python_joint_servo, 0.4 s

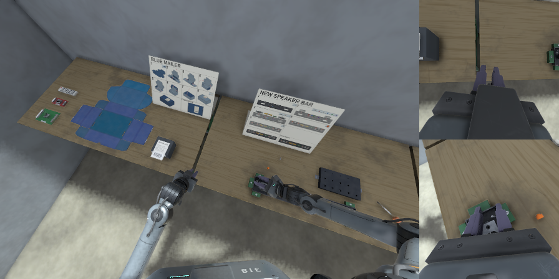R joints 7 63 -76 89 7 9 -141, 304 -296 43, 46 54 -71, 77 -64 0, 31. L joints -25 10 -23 118 -7 -57 -1, 352 69 173, 49 -31 -82, -54 -84 0, 16. Torso joints 637. Base. Head -4 68. Camera 217 -4 945, 37 -3 -93, -7 -100 0
right.servo_j([0.124, 1.097, -1.318, 1.556, 0.124, 0.150, -2.469])
right.gripper.move(0.031)
left.servo_j([-0.429, 0.176, -0.398, 2.068, -0.116, -0.996, -0.019])
left.gripper.move(0.016)
torso.move(0.637)
base.move(0.000, 0.000, 0.000)
head.move(-0.070, 1.185)

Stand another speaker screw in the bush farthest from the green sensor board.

right.servo_j([0.027, 1.065, -1.276, 1.578, 0.288, 0.033, -2.367])
right.gripper.move(0.011)
left.servo_j([-0.429, 0.176, -0.399, 2.067, -0.114, -0.995, -0.020])
